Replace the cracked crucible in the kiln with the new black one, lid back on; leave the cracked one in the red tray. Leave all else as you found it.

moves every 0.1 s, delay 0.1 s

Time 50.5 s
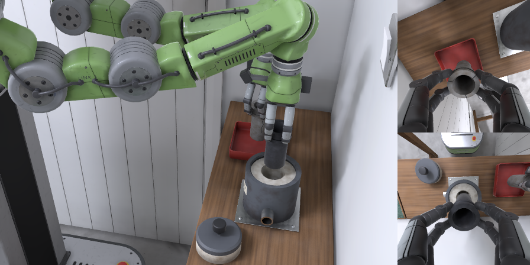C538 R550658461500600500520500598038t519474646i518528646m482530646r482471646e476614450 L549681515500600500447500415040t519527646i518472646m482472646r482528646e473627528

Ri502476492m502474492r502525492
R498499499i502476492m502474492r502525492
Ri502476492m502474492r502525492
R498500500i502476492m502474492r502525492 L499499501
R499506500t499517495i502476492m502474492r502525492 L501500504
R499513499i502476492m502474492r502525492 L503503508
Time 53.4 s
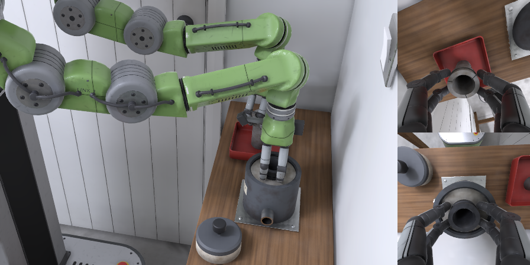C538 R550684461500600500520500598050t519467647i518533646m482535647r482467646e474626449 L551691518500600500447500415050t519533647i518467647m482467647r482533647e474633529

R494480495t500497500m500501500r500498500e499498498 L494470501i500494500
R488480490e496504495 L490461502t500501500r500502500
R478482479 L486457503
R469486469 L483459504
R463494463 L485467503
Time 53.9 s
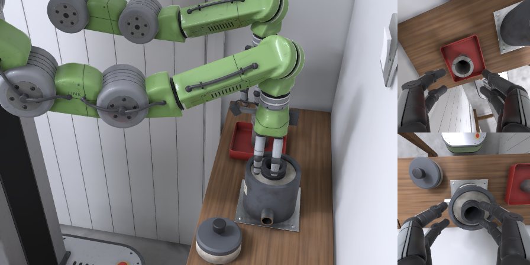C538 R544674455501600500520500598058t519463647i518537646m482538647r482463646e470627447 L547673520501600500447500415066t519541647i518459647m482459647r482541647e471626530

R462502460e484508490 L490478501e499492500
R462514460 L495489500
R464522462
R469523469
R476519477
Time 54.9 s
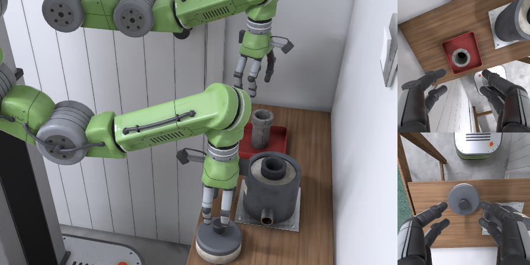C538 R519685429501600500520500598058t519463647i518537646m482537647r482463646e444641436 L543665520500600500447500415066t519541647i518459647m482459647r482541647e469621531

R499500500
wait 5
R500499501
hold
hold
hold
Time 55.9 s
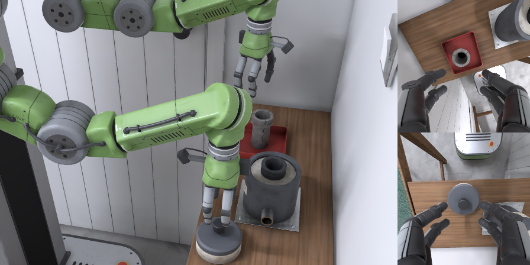C538 R519685429500600500520500598058t519463647i518537646m482537647r482463646e444641436 L543665520500600500447500415066t519541647i518459647m482459647r482541647e469621531

R499508500t500505500i500495500m500495500r500505500
R499516500
R499523500t500505500i500495500m500495500r500505500
R499525500t500505500i500495500m500495500r500505500
R499522500t500505500i500495500m500495500r500505500
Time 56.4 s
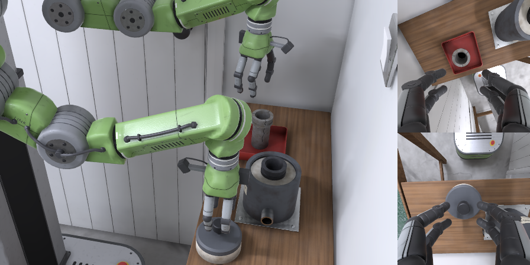C538 R519693429500600500520500598048t519468647i518532647m482533647r482468646e444644436 L543665520500600500447500415066t519541647i518459647m482459647r482541647e469621531

R499515500t500505500i500495500m500495500r500505500
R498508500t500506500i500495500m500495500r500505500
Rt500506500i500495500m500495500r500505500
R499500500t500505500i500495500m500495500r500504500
Rt500506500i500495500m500495500r500504500
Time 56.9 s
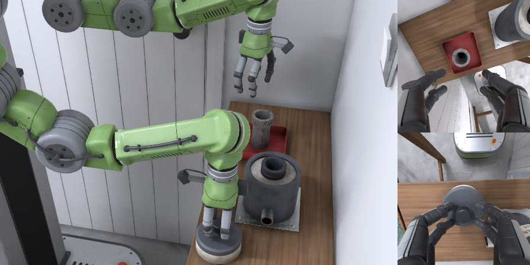C538 R519698429500600500520500598032t519476647i518525647m482526647r482475646e442647436 L543665520500600500447500415066t519541647i518459647m482459647r482541647e469621531

Rt500505500i500495500m500495500r500504500
Rt500505500i500495500m500495500r500504500
Rt500505500i500495500m500495500r500504500
Rt500505500i500495500m500495500r500504500
Rt500505500i500495500m500495500r500504500
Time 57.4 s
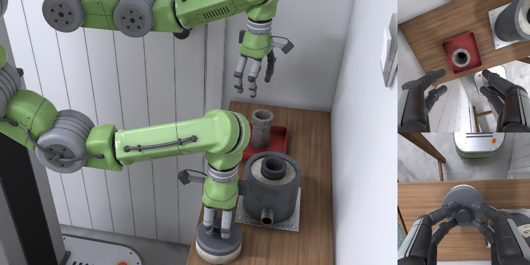C538 R519699429500600500520500598017t519484647i518518647m482518647r482480646e442647436 L543665520500600500447500415066t519541647i518459647m482459647r482541647e469621531

Rt500505500i500495500m500495500r500504500
R499499500t500505500i500495500m500495500r500504500
Rt500506500i500495500m500495500r500504500
Rt500506499i500495500m500495500r500504500
Rt500506499i500499500m500494500r500504500
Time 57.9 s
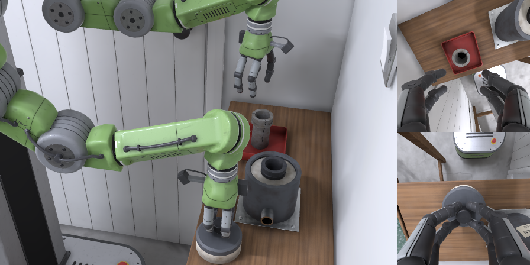C538 R519698429500600500520500598005t519490648i518512647m482512647r482486646e442647436 L543665520500600500447500415066t519541647i518459647m482459647r482541647e469621531

Ri500501499m500494499r500504500
Rm500493499r500505500
Rt499507496i500489496m500489495r500508496
Rt499513494i500481493m500482491r500515493
Rt499516492i500477490m500478488r500519490
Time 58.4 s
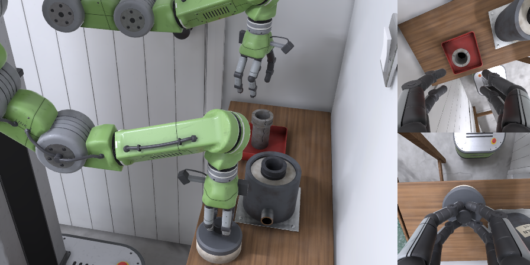C538 R519698429500600500520500598001t519493647i518510646m482509647r482491646e442647436 L543665520500600500447500415066t519541647i518459647m482459647r482541647e469621531

Rt499513494i500482492m500481491r500515493
Rm500482491
hold
R499497500
R499491500
R499483501
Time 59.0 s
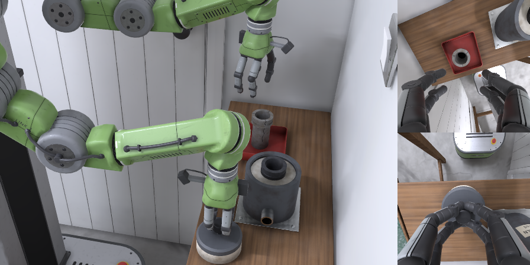C538 R519698429500600500520500598000t519495646i518507646m482507646r482491646e442647436 L543665520500600500447500415066t519541647i518459647m482459647r482541647e469621531

R500471502
R502461503t499512494i500482492m500482491r500516493
R506454507t499514493i500480490m500479489r500518491
R509453511t499516491i500478488m500477487r500520489
R512455514i500477488m500476487r500522489
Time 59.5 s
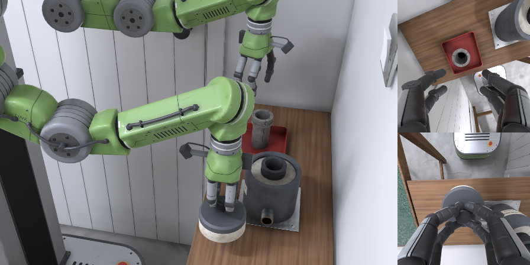C538 R521680431501600500520500598000t520495646i518507646m482507646r482491646e445640437 L543665520500600500447500415066t519541647i518459647m482459647r482541647e469621531

R515460516t499516491
R517465519
R519470521
R521477523
R523483525i500477487
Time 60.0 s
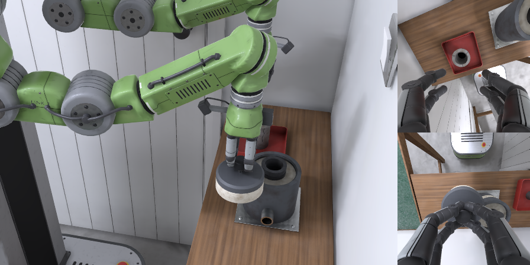C538 R530662441500600499520500598000t520496646i518507646m482506646r482492645e456626440 L543665520500600500447500415066t519541647i518459647m482459647r482541647e469621531

R526489527
R528495529
R528502529
R526506526
R520508521
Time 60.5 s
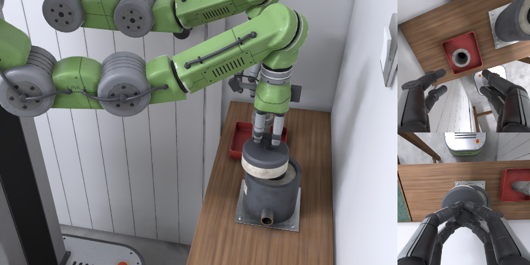C538 R545660456499600499520501598000t520496646i518507646m482505646r482492645e471620446 L543665521500600500447500415066t519541647i518459647m482459647r482541647e469621531

R512507514
R505504506
hold
hold
hold
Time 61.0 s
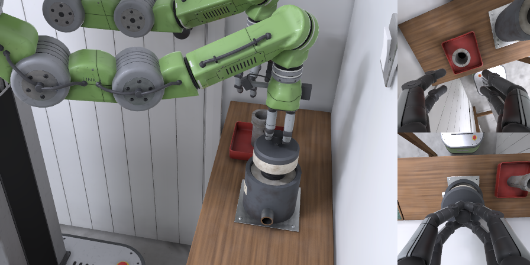C538 R551662461500600500520500598000t520496646i518507646m482505646r482492645e477619450 L543665521500600500447500415066t519541647i518459647m482459647r482541647e469621531

L499499500
hold
R499503500
R499510500
R498514500
R498515500
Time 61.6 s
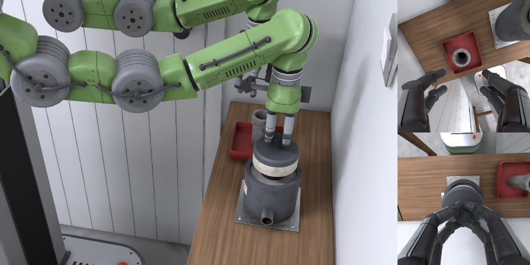C538 R551665461500600500520500598000t520496646i518507646m482505646r482492645e477621450 L543665521500600500447500415066t519541647i518459647m482459647r482541647e469621531

R498514500
R499510499
R499505499
Rr500521489
hold
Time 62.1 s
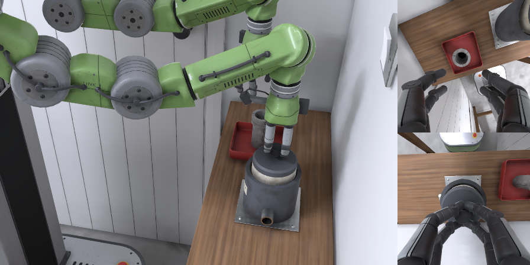C538 R551671461500600500520500598000t520496646i518507646m482505646r482492645e476624450 L543665521500600500447500415066t519541647i518459647m482459647r482541647e469621531

hold
Rt498511493i500482490m500484490r500517491
Rt499493499i500502498m500504498r500498498
Rt499474501i500525501m500528501r500475501
Rt499470502i500534502m500536502r500468502
Rt499467502i500534502m500534502r500466502
R498497499t499481500i500518500m500518500r500482500
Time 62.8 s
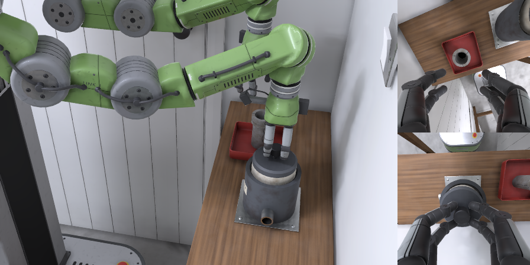C538 R551672461500600500520500598032t519475647i518524647m482524647r482475646e476624450 L543665521500600500447500415066t519541647i518459647m482459647r482541647e469621531

R498490499t499492499i500506499m500506499r500494499
R498481499
R493468499t500501500r500501500
R488457498
R484453497
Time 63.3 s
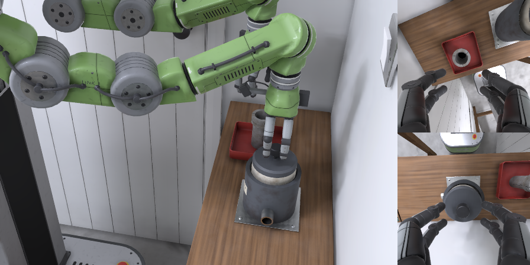C538 R550664461501600500520500598067t518458646i518541646m482541646r482458646e476621449 L544665521500600500447500415066t519541647i518459647m482459647r482541647e469621531

R482455497r500501500
R484465497
R488476498
R494488499
hold
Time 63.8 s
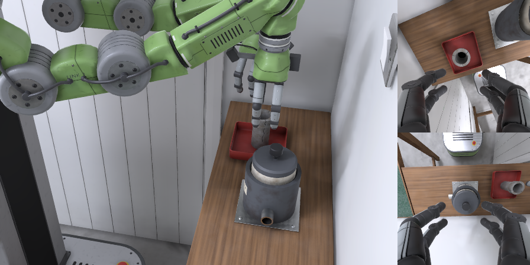C538 R543644460501600500520500598066t519459647i518541646m482541646r482459646e471610449 L543665521500600500447500415066t519541647i518459647m482459647r482541647e469621531

hold
hold
hold
hold
hold
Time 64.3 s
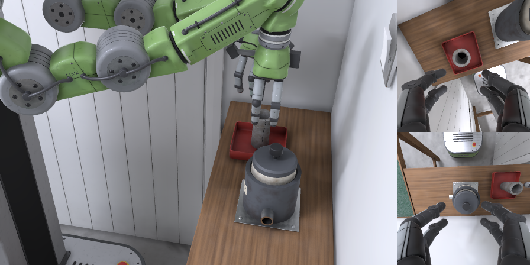C538 R543643460500600500520500598066t519459647i518541646m482541646r482459646e471608449 L543665521500600500447500415066t519541647i518459647m482459647r482541647e469621531

R498499499
hold
hold
hold
hold
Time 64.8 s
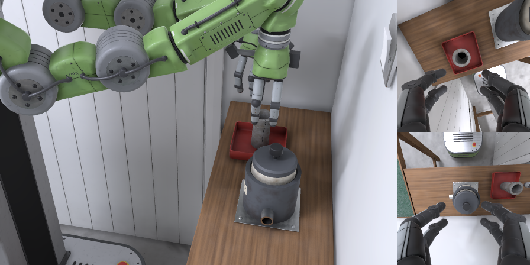C538 R543643460500600500520500598066t519459647i518541646m482541646r482459646e471608449 L543665521500600500447500415066t519541647i518459647m482459647r482541647e469621531

hold
hold
hold
hold
hold
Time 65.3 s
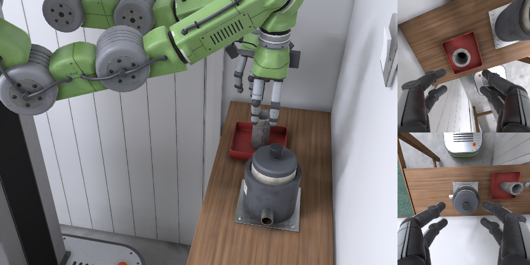C538 R542643460500600500520500598066t519459647i518541646m482541646r482459646e471608449 L543665521500600500447500415066t519541647i518459647m482459647r482541647e469621531

done
